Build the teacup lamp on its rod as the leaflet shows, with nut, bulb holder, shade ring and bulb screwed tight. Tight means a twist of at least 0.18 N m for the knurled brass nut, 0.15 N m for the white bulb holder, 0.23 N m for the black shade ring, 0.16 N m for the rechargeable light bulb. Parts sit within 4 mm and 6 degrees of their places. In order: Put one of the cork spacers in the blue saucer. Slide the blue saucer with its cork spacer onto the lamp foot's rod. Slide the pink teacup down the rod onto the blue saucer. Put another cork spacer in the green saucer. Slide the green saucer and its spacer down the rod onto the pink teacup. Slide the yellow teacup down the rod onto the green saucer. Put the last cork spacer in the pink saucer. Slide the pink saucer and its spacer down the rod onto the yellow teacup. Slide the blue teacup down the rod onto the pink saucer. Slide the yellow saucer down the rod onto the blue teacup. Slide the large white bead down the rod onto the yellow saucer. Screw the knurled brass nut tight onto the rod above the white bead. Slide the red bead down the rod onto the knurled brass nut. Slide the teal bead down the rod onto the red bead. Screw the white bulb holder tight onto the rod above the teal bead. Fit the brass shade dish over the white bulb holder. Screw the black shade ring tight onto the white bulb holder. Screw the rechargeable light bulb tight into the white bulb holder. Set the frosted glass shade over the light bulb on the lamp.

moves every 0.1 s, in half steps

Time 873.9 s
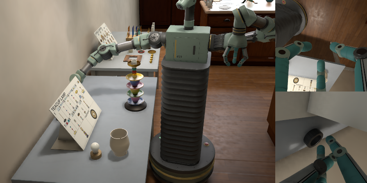C528 R367731621471564429473423442030t500534630i513513656m485508655e434655696 L615628562500600500564500423041t500528646i525485646m475485646e673597591

R502504489495512487500
R502504489494512488500
R502504489494512488500
R501504488494512488500
R502504489496510488500
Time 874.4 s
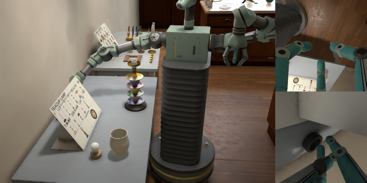C528 R366732618471564429461424448030t500534630i513513656m485508655e434657693 L615628562500600500564500423041t500528646i525485646m475485646e673597591

R501506491497508491500
R502506494497506493500
R503510495497506493500
R502508497496506495500
R503510499498504496500
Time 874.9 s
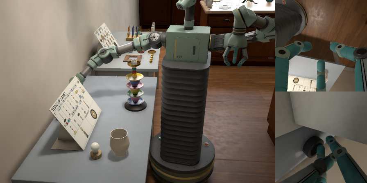C528 R366735617471564429454426452030t500534630i513513656m485508655e435660690 L615628562500600500564500423041t500528646i525485646m475485646e673597591

R503510499
R503510502
R503508502
R502504501
hold
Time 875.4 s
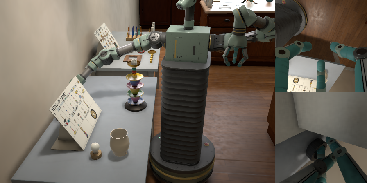C528 R366737616471564429453426452030t500534630i513513656m485508655e436662688 L615628562500600500564500423041t500528646i525485646m475485646e673597591

hold
R503496502
hold
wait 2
R504496508
R503496517503500499500
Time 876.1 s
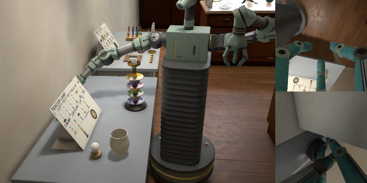C528 R366738617471564429453426452030t500534630i513513656m485508655e436662688 L615628562500600500564500423041t500528646i525485646m475485646e673597591

R504496529507500497500
R506494541509500497500
R507492553513500495500
R508492562517500492500
R510492567521500490500
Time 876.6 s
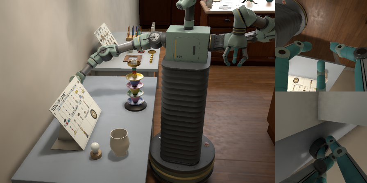C528 R367737627473571435450432446030t500534630i513513656m485508655e434657694 L615628562500600500564500423041t500528646i525485646m475485646e673597591

R511492568524500490500
R511492568524500490500
R510492570527500489500
R511494568527500489500
R511494568527500489500
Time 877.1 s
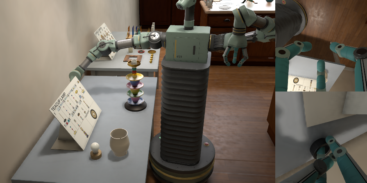C528 R369737641479584450446448434030t500534630i513513656m485508655e433648699 L615628562500600500564500423041t500528646i525485646m475485646e673597591

R517494567527500489500
R519492567527500489500
R525492563527500489500
R527492563527500489500
R536494557524500490500
